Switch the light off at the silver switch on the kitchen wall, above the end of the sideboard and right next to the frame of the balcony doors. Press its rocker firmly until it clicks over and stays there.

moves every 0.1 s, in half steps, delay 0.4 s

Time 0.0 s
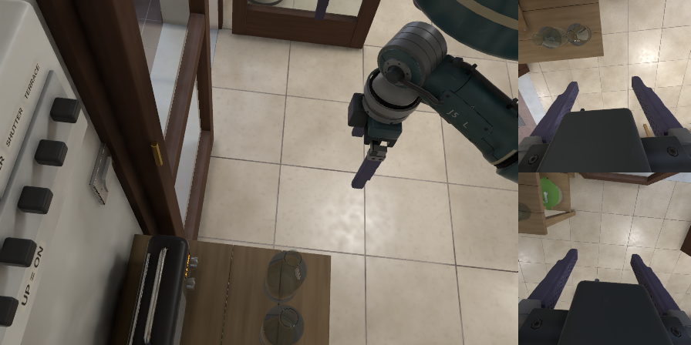C563 R537656418500600500508500600080e550604471 L548659336500600500508500600080e594609307

hold
R500504500 L500504500
R500516500e500516500 L500516500e500516500
R500534500e500534500 L500534500e500534500
R500548500e500548500 L500548500e500546500
R500556500e500552500 L500556500e502548501
R500552500e500548500 L500552500e502546501
R500546500e500544500 L500546500e500544500
R500540500e500540500 L500538500e500542500
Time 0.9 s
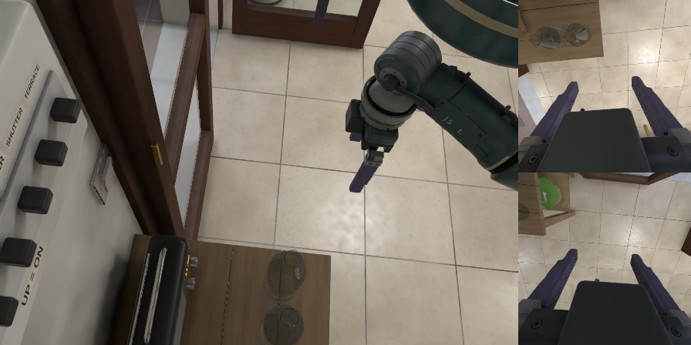C563 R537661418500600500508500600080e550607471 L548664336500600500508500600080e594613307

R500540500e500540500 L500540500e500542500
R500540500e500542500 L500542500e500542500
R500542500e500542500 L500542500e500542500
R500536500e500538500 L500536500e500540500
R500520500e501526498 L500520500e497532501
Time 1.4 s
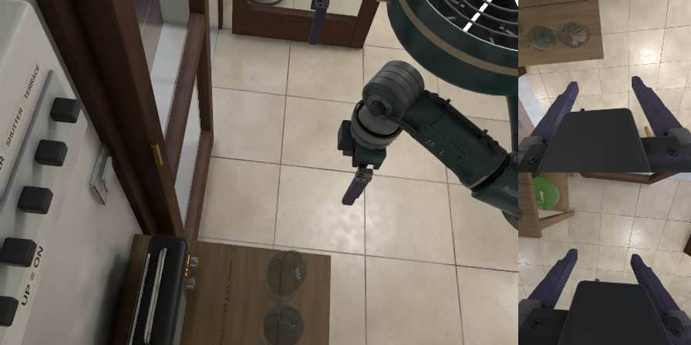C563 R537672418500600500508500600080e550619472 L548675336500600500508500600080e594624307

hold
hold
hold
hold
hold
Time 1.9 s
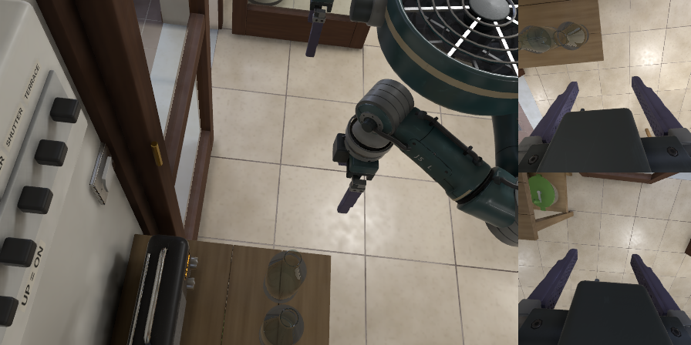C563 R537681418500600500508500600080e550629471 L548684336500600500508500600080e594634307

hold
hold
hold
Re498500499 Le497510501
hold
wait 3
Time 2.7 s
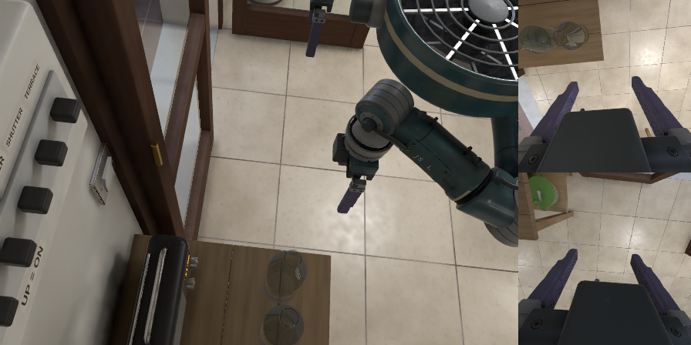C563 R537681418500600500508500600080e550629471 L548684336500600500508500600080e594635307

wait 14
L496502498501498503500
L488502496502496505500
L479504493501494507500
L471506491501492510500
L465510488501490514500e504516502
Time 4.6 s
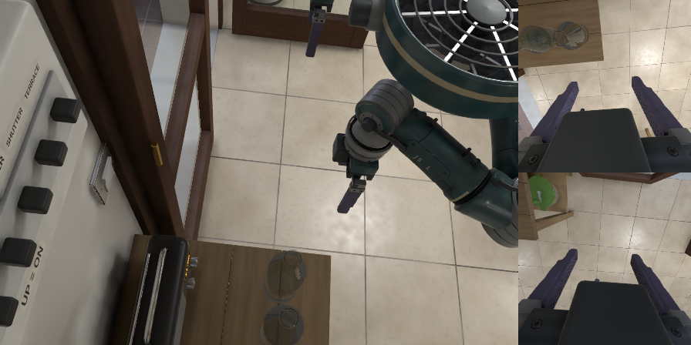C563 R537681418500600500508500600080e550629471 L548684336500600500508500600080e594636307

L457510486502488517500e504526502
L450510487503488520500e498528504
L443510488504488522500e498526504
L439514487503488524500e495528504
L436512488501490523500e490530506
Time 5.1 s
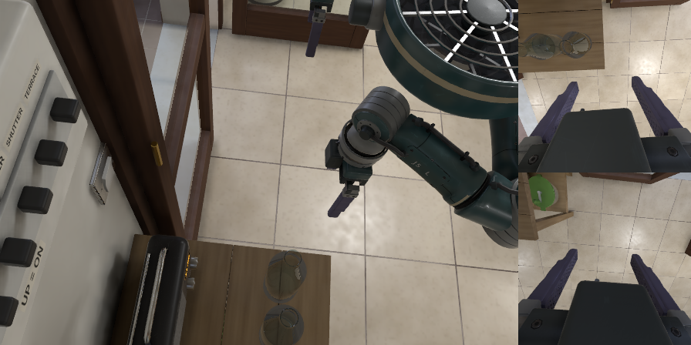C563 R537681418500600500508500600080e550629471 L544685335494600501503499600080e594637307

L431508490500492525500e485528508
L428506495499494527500e481530510
L427504501499496527500e478528511
L425500505497498526500e473524513
L426496508496500525500e471520512
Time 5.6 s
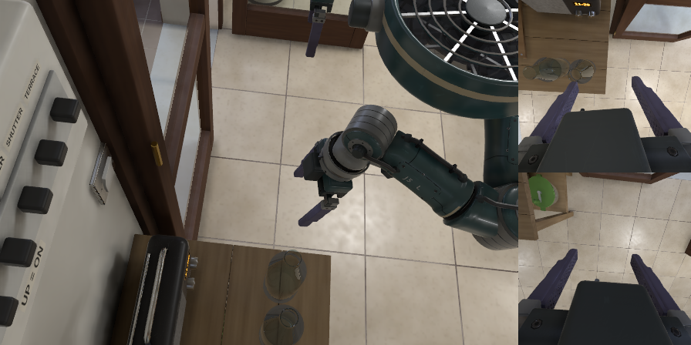C563 R537681418500600500508500600080e550629471 L528688331474597502492496600080e593644308

L430492512495502522500e471516512
L436488513495504522500e471510512
L441486513494506520500e474506511
L448486513493506517500e474504511
L454484514493504517500e477498508
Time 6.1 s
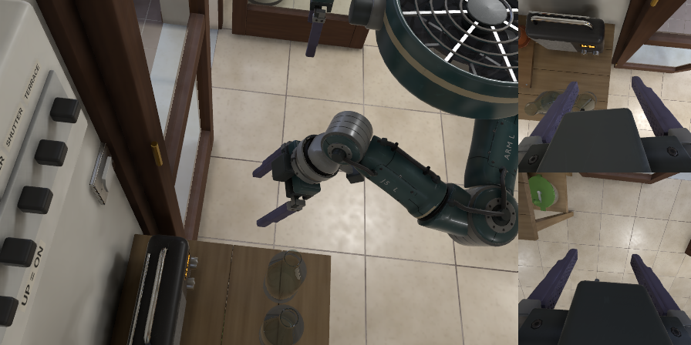C563 R537681418500600500508500600080e550629471 L512689331456590500490495599080e587650311

L464486512495504513500e483500507
L476488507495502509500e488500505
L486492506497502505500e494500503
hold
hold
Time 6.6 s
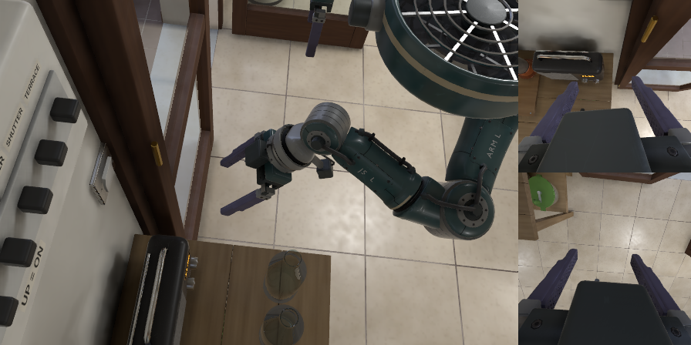C563 R537681418500600500508500600080e550629471 L496686335441580497495500600080e580652314

hold
hold
L484500500499500506460
L466498500500498513460
L454498500499498518460
L448498499499496518500
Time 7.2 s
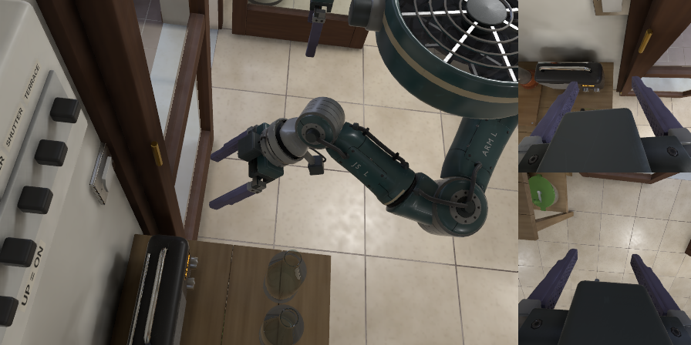C563 R537681418500600500508500600080e550629471 L492684336437578496496502600080e578652314

L445498500499496520460
L446498503500496521460
L446496503500498521460
L446496503500498521460
L447498501499496520462
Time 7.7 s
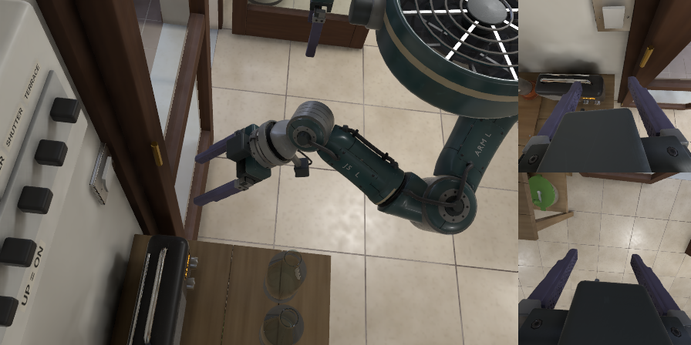C563 R537681418500600500508500600080e550629471 L485684336431572495495502600069e575655317

L449498502499496520500
L456498501499498518500
L468498501500498513500
L484498500
hold
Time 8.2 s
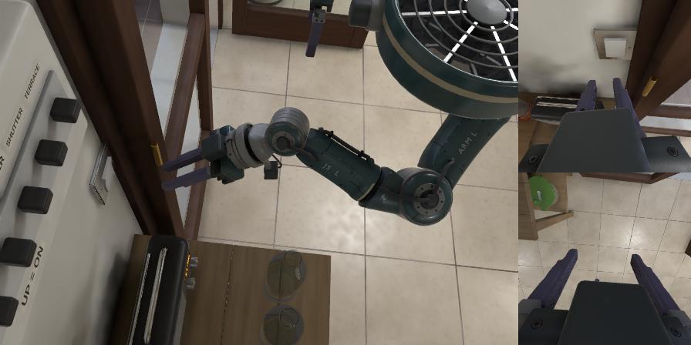C563 R537681418500600500508500600080e550629471 L470683337419558493492501600020e570660323

hold
hold
L469516504
L437530507
L428530511
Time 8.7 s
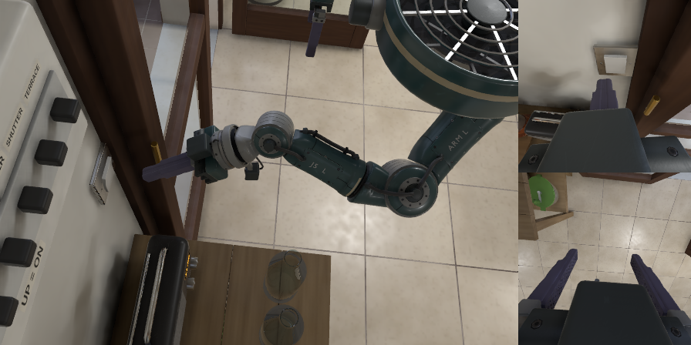C563 R537681418500600500508500600080e550629471 L463683337414550492490500600000e567663327

L442520507
L459510505
L475504505
L486500501
L490498501
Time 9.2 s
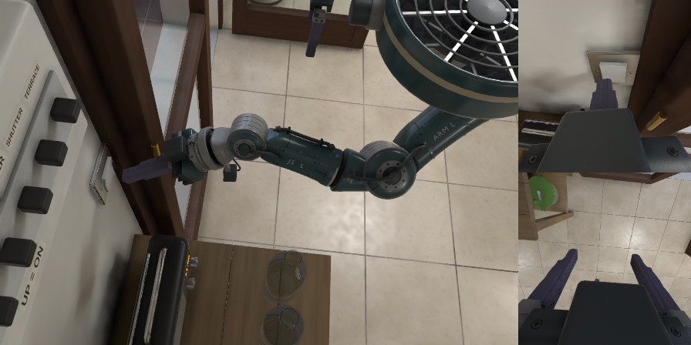C563 R537681418500600500508500600080e550629471 L454687338414550492490500600000e560663335

hold
L494500499
L491500500
L491500500
hold
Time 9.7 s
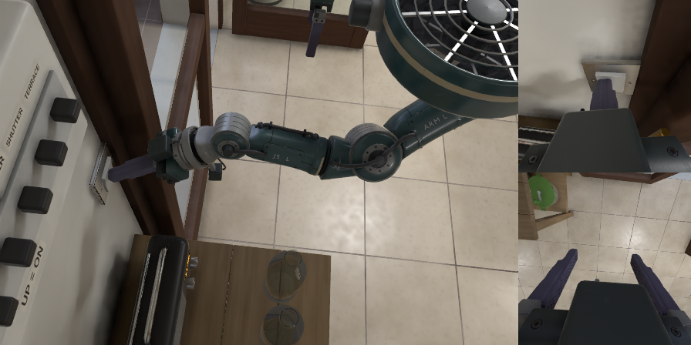C563 R537681418500600500508500600080e550629471 L447688339414550492490500600000e554660341

L497500501
hold
hold
L526500498
L556500496500500500540
L586502492500500500540
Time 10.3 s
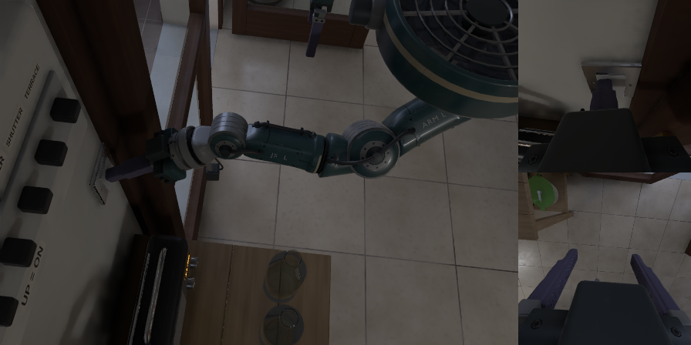C563 R537681418500600500508500600080e550629471 L446688339414550491490500600000e553659342

L597500493500500500540
L602500491500500500540e586508428
L595500492500500500540
L579502492500500500540
L558502497500500500540
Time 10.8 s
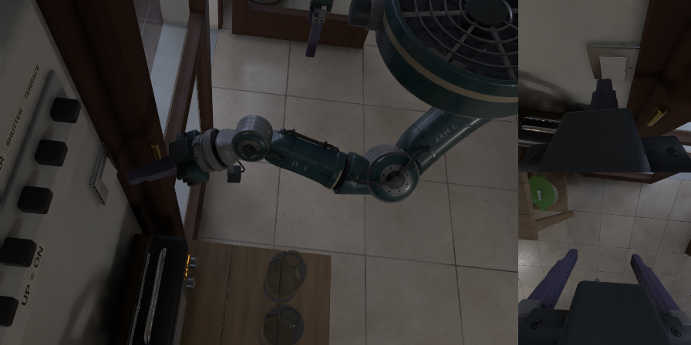C563 R537681418500600500508500600080e550629471 L456688338414550491490500600000e562664334

L530500498500500500540
L512500499500500500540
L501500498500500500532
L500500500
hold
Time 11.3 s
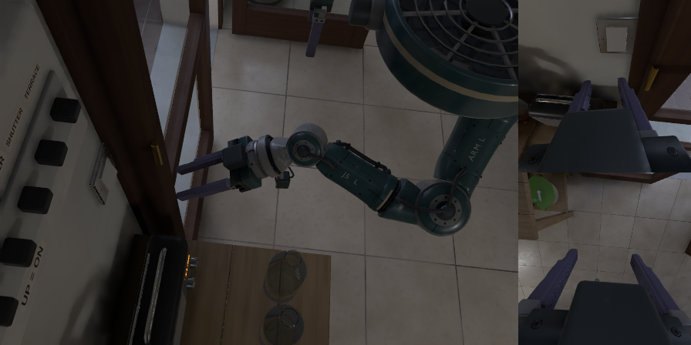C563 R537681418500600500508500600080e550629471 L478688337414549491490500600043e580664320

hold
hold
hold
hold
hold
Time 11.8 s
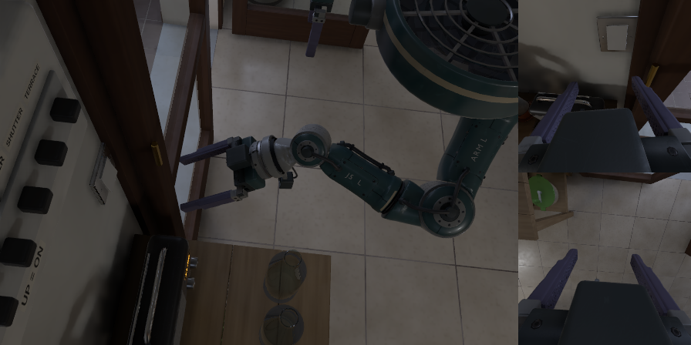C563 R537681418500600500508500600080e550629471 L478688336413549491490500600080e581664319

hold
hold
hold
hold
hold
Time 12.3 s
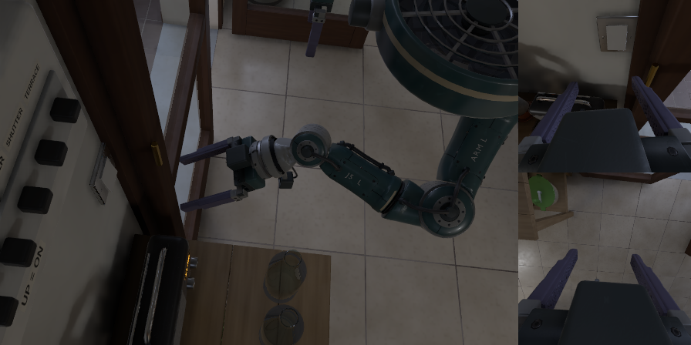C563 R537681418500600500508500600080e550629471 L478688336414549491490500600080e581664319

hold
hold
hold
hold
hold
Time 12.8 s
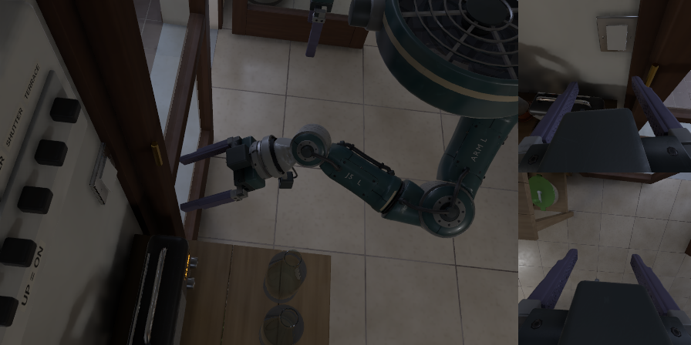C563 R537681418500600500508500600080e550629471 L478688336414549491490500600080e581664319

done
